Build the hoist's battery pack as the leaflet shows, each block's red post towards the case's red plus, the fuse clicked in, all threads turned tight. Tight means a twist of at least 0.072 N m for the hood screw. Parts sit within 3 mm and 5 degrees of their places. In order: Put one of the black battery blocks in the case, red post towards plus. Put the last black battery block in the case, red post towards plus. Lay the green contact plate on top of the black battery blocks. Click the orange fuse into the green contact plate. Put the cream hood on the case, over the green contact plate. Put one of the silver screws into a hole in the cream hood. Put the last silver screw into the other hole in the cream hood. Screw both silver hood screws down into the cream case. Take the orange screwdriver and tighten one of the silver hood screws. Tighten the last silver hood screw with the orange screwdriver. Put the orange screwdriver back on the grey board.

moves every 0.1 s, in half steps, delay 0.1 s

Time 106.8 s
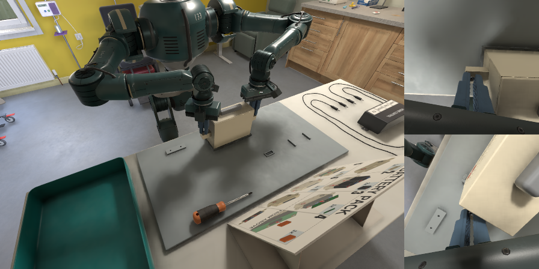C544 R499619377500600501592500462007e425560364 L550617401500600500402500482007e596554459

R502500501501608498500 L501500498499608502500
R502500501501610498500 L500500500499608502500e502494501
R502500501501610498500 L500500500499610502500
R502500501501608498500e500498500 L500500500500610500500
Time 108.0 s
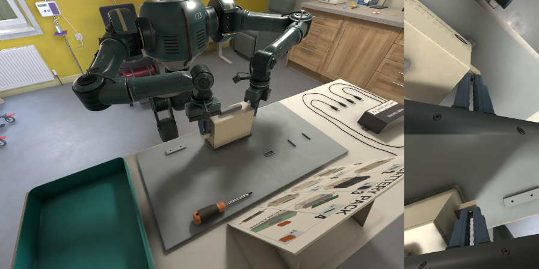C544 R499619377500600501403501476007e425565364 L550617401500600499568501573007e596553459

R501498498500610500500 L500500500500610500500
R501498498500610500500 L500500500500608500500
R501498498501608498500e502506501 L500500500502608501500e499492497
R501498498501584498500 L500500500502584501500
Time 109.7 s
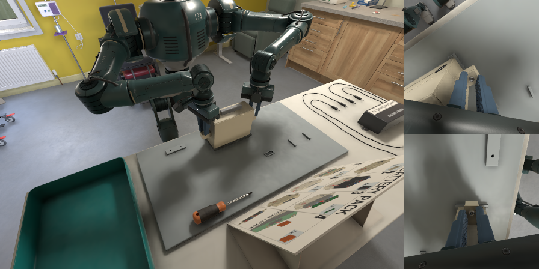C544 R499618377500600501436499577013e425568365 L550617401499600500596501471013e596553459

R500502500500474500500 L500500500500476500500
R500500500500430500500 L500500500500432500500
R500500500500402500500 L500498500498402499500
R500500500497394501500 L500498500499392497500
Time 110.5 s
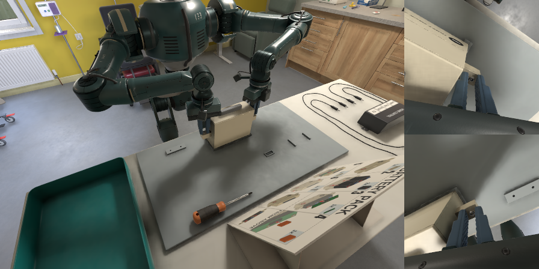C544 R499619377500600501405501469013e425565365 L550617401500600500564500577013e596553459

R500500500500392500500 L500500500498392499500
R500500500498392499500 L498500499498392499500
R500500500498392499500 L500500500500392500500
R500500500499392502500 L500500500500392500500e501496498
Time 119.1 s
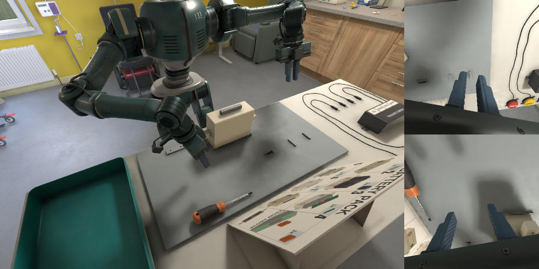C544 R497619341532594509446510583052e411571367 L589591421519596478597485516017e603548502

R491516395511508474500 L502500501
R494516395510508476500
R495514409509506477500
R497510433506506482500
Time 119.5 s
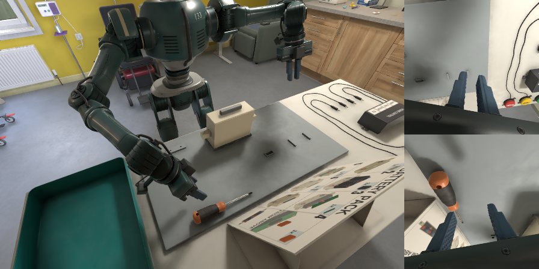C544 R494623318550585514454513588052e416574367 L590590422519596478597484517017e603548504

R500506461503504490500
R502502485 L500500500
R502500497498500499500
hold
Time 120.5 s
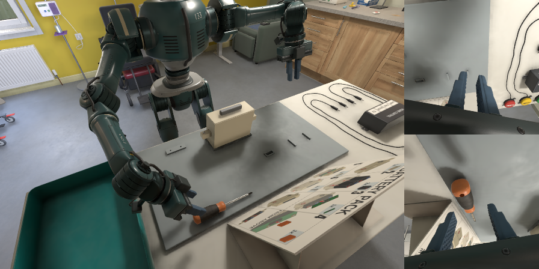C544 R494624311556581515456514589052e424574366 L590590421519596478597484517017e603548503

hold
hold
R513518501
R525536501501502498500
R528542500
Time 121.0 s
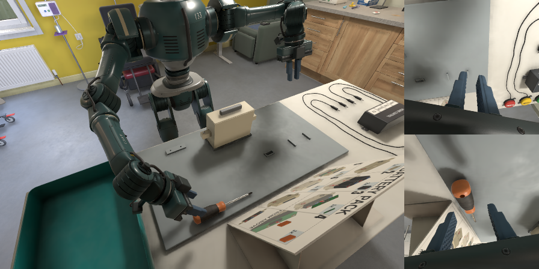C544 R495626311557581515456514589052e425574367 L590590421519596478597484517017e603548503

R526536499
R525530501
R521524500
R512514500
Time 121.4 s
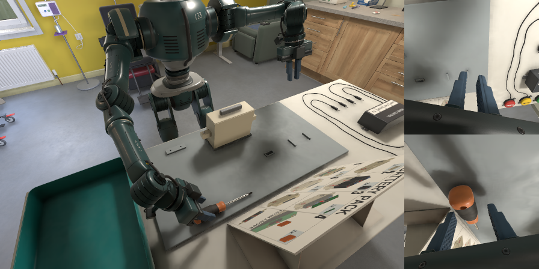C544 R501634311557581515457514589052e435576368 L590590421519596478597484517017e603548503

R503504499
hold
hold
hold
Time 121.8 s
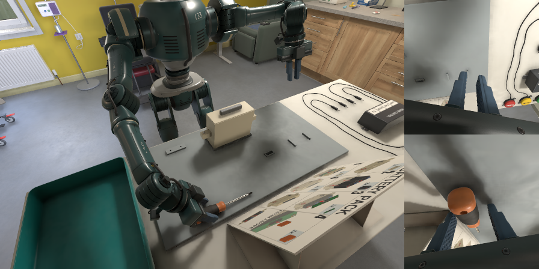C544 R503636311557581514457514589052e438576369 L590590421519596478597484517017e603548503

R500500500500500500460
R500500500500500500460
R500500500500500500460
R500500500500500500462
hold
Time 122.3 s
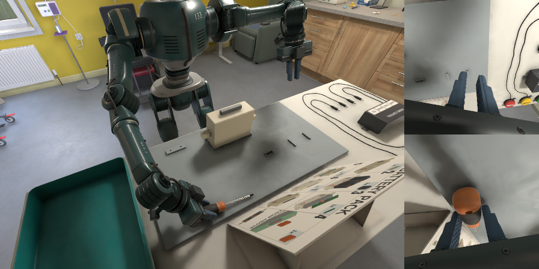C544 R502636311557581514457514589033e438576369 L590590421519596478597484517017e603548503

hold
R500486500
R499462502
R500444504495492497500
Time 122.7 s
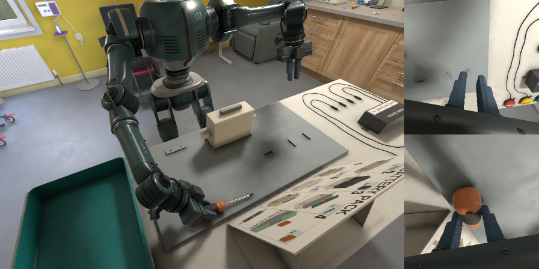C544 R503635311557581514457514589032e437576368 L590590421519596478597484517017e603548503

R499440509487482495500
R500444512482476492500
R501452514480472491500
R501458514477470491500
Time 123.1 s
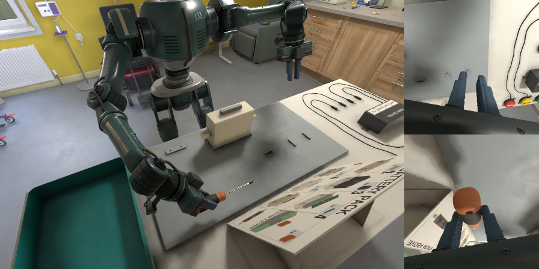C544 R502623312558580514448524582032e428574367 L590590421519596478597484517017e603548503

R501458514477472491500
R499458513478472490500
R501458514478472490500
R501460514479472492500
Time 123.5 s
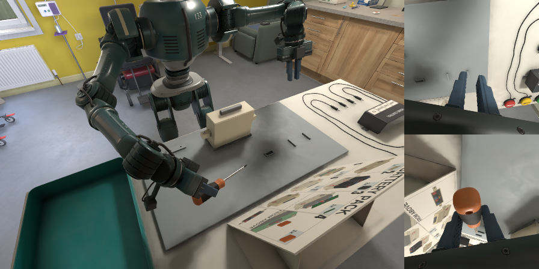C544 R503613316561578513434541563032e421572366 L590590421519596478597484517017e603548503

R499460513479472492500
R501458514477470491500
R501460514477472491500
R501460514479472492500
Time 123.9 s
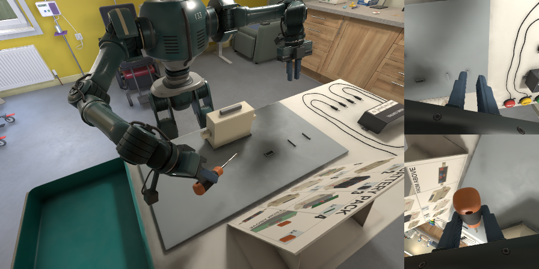C544 R503604319563577513426554539032e417570366 L590590421519596478597484517017e603548503

R498458515479470492500
R498458515478472490500
R500460516478472490500
R502462517479472492500
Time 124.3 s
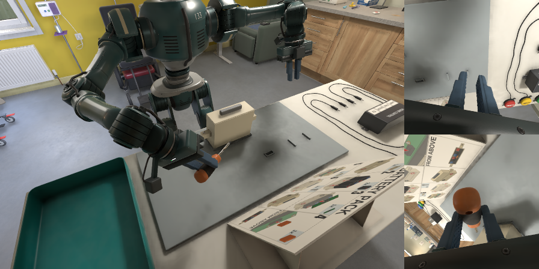C544 R503595322565575514424564512032e414568366 L590590421519596478597484517017e603548503

R502464517479472492500
R501466519477472491500
R497468521477472491500
R499472525477472491500
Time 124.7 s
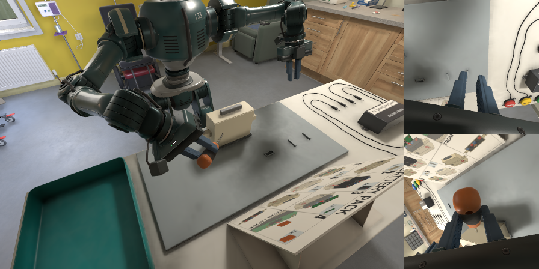C544 R503587326567573516429568484032e412567366 L590590421519596478597484517017e603548503

R500476528477472491500
R501482531477472491500
R500488535478474490500
R500494539477474489500
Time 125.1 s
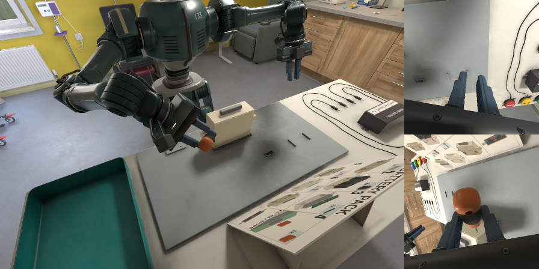C544 R503582332568572517440567457032e409567366 L590590421519596478597484517017e603548503

R496500542476474490500
R498500543476474490500
R498500543476474490500
R500498544476474490500
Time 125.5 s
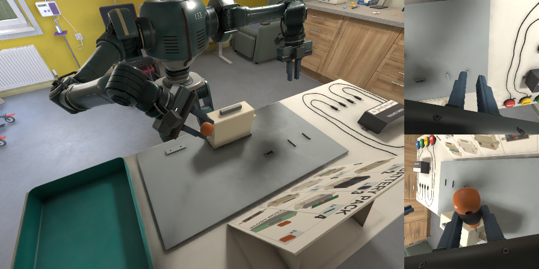C544 R502581341570569517456561434032e404569368 L590590421519596478597484517017e603548503

R498500543476474490500
R500498544476474490500
R499498541476474490500
R499496541476474490500
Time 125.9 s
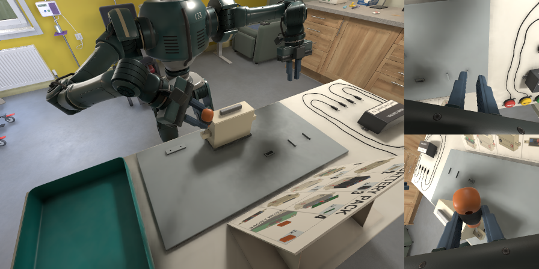C544 R502581351572567518475549417032e399572370 L590590421519596478597484517017e603548503

R499494541476476490500
R499490541474476489500
R499486541474476489500
R497486540476476490500
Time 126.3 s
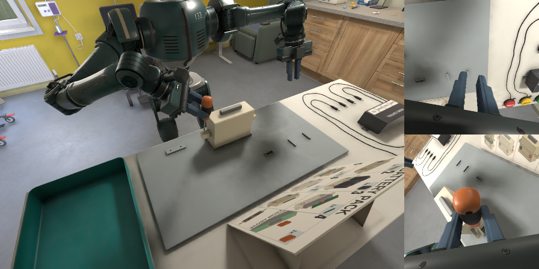C544 R502579360574565518495532405032e396573371 L590590421519596478597484517017e603548503

R498484538476476490500
R499480537474476489500
R498480538473476491500
R499484534477478491500
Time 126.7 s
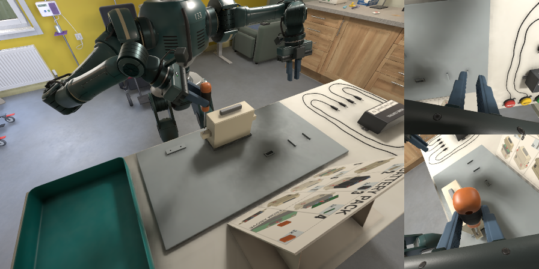C544 R502576368575563519515512402032e394573372 L590590421519596478597484517017e603548503

R499486525483484493500
R501492514490490497500
hold
hold
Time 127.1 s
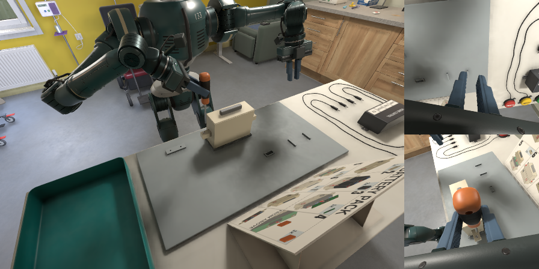C544 R501573374576562520527497404032e393573372 L590590421519596478597484517017e603548503

R500500500
hold
R499498502498500499500
hold
R500500500
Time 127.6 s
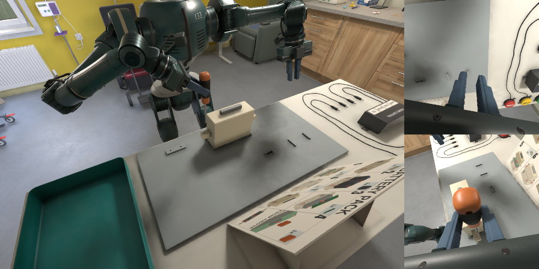C544 R501573375576562520528496404032e393573372 L590590421519596478597484517017e603548503

R497506501
R493518505497498501500
R491524508
R492526509497498501500
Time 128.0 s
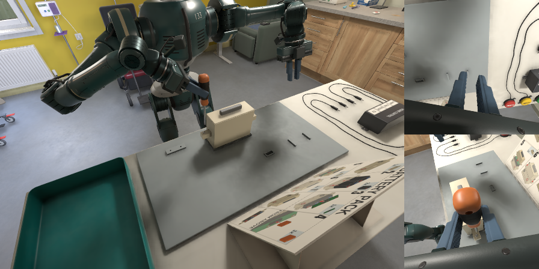C544 R500575375576563519529495404032e392573373 L590590421519596478597484517017e603548503

R494524506497498501500
R498518503
R500510500
R500504500
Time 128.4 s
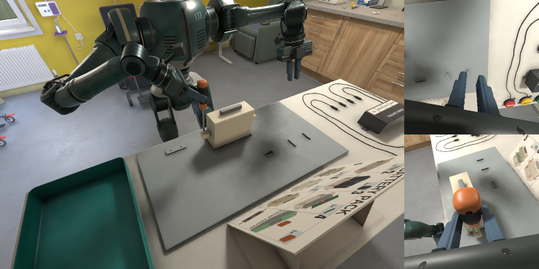C544 R499580376575563519530494405032e390575375 L590590421519596478597484517017e603548503

hold
hold
R500504500498500499500
R500506500
R502508501501498498500
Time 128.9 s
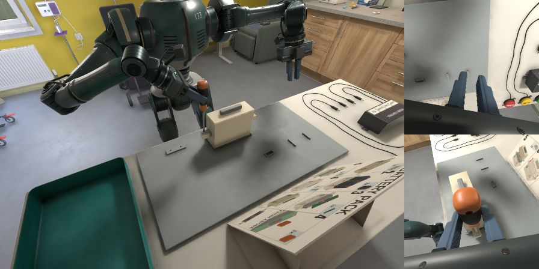C544 R500581376575563519529493405032e390575375 L590590421519596478597484517017e603548503

R502508501
R502510501
R502512501
R503512499
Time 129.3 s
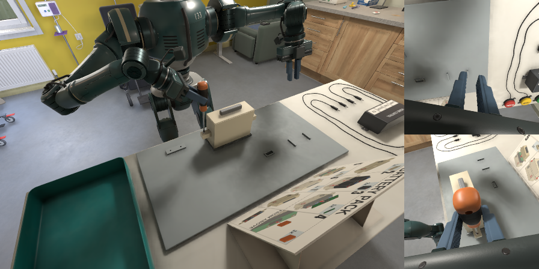C544 R500581377576562520530493405032e389576375 L590590422519596478597484517017e603548503

hold
R503512499499500502500
hold
R501512498499502502500
R499510497499514502500
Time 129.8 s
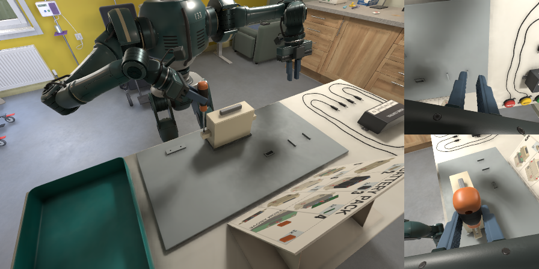C544 R500581377576562520530493405032e389576375 L590590422519596478597484517017e603548503

R499508497500526500500
R499508497499530502500
R499506497499532502500
R499506497499532502500
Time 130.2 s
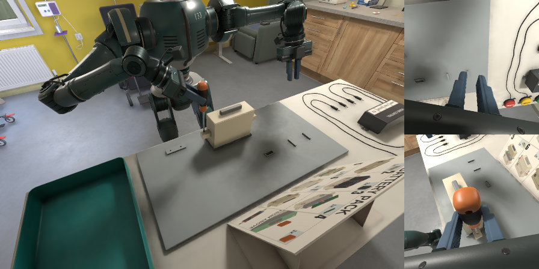C544 R500582377578562508515493401031e387575377 L590590422519596478597484517017e603548504

R499506497499532502500
R499506497501534503500
R499506497501534503500
R499504497500534500500
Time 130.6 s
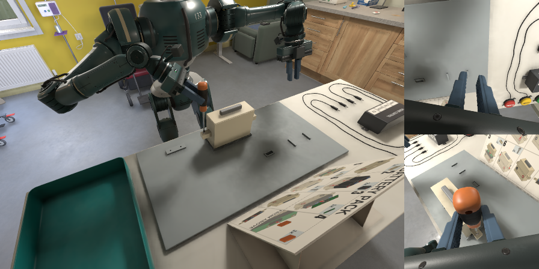C544 R500582376578562489491493401031e387575376 L590590422519596478597484517017e603548503

R499504497500532500500e523502488
R499504497502520501500
hold
hold
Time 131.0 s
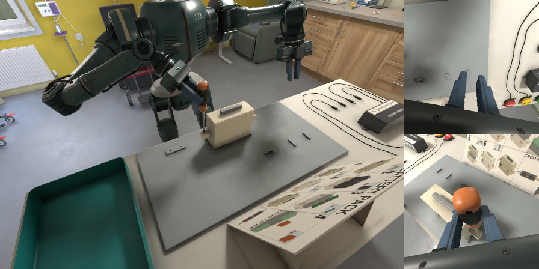C544 R500582376574562474472493404031e391575374 L590591422519596478597484517017e603548503

hold
R500504500499496502500
R500504500499488502500
R499498497502486501500
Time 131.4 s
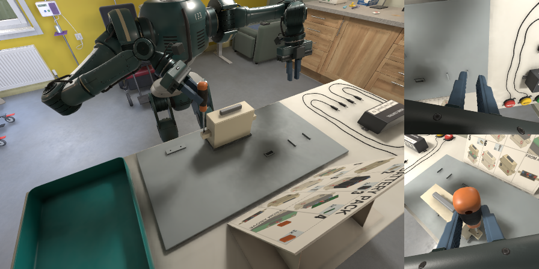C544 R500582376574562476474493404031e391575374 L590590422519596478597484517017e603548503

R499490497502486501500
R502472497
R502456492
R505458487
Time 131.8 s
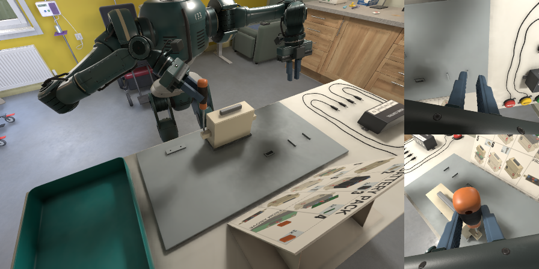C544 R500578376576563482482494402031e389573374 L590590421519596478597484517017e603548503

R507466483
R504482489
hold
R500498500
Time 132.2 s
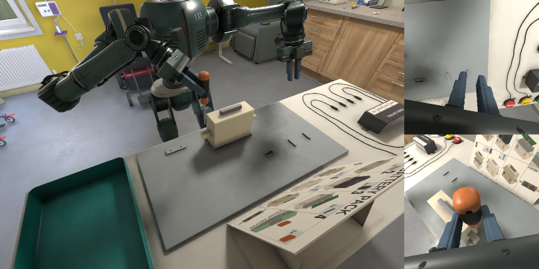C544 R501572373576563482482494402031e392571372 L590590421519596478597484517017e603548503

hold
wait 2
R499474502499490502500
R501448505499480502500
R515436511500472500500
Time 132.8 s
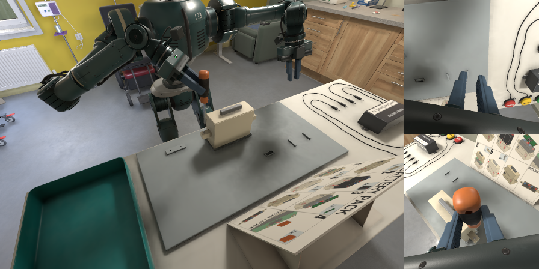C544 R501569373576563484485494401031e393569372 L590590421519596478597484517017e603548503

R531438518500466500500
R553454528500464500500
R571474537499464497500
R584490542499464497500
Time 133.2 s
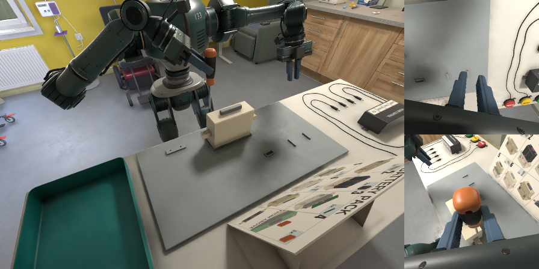C544 R507557377578563504510494401031e404565367 L590590421519596478597484517017e603548503

R590498543500466500500
R592500544500466500500
R591500546500464500500
R589500545500464500500
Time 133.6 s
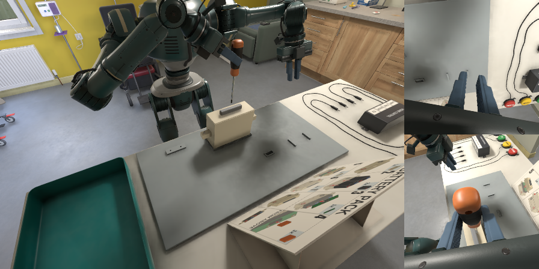C544 R527556387574563525536494407031e426564364 L590590421519596479597484517017e603548503

R588502544500464500500
R581510540501464498500
R569522536501466498500
R546546524500466500500
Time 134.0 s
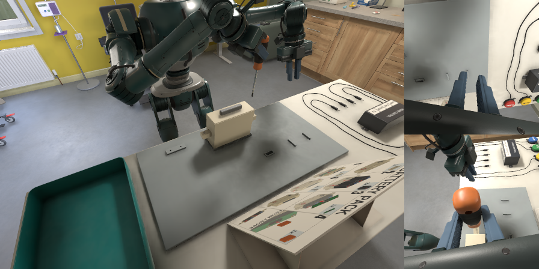C544 R547557397564562545561494421031e448563368 L590590421519596479597484517017e603548503

R523564516500466500500
R508562507501474498500
R499548502500482500500
R497526501498490499500
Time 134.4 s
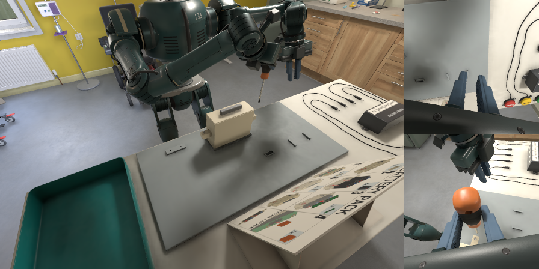C544 R553568401552561560578494438031e458567373 L590590421519596479597484517017e603548503

hold
R498500499
hold
hold
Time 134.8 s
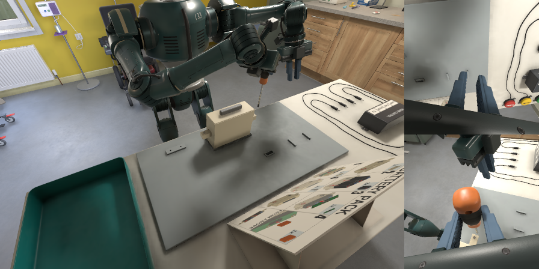C544 R553572401549562561581493442031e458569373 L590590421519596478597484517017e603548503

hold
R495512501502500501500
R487524502
R485528503
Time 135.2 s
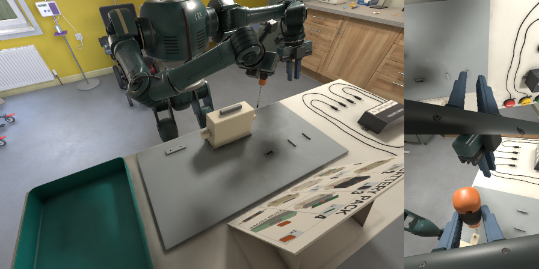C544 R552574401549562562581494442031e457570373 L590590422519596478597484517017e603548503

R487524502499500502500
R492520502
R497514501
R500508500
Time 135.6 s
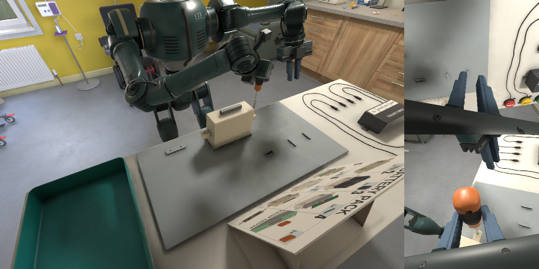C544 R550579402549562561581494442031e454574373 L590590421519596478597484517017e603548503

hold
hold
hold
R501502503501500498500
R501506503
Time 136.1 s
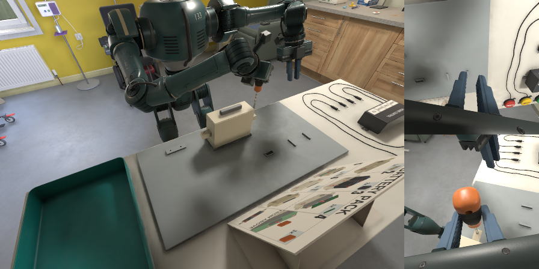C544 R550580402549562561581494442031e454574373 L590590421519596478597484517017e603548503

R499508502
R500508500
R502510501
R501508503
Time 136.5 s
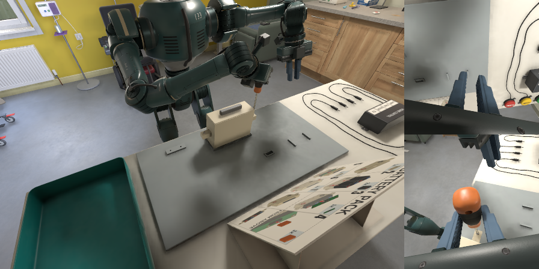C544 R550581402549562562581494442031e454575373 L590590421519596478597484517017e603548503

R501508503
hold
hold
R500506500502512501500
R500506500503526499500
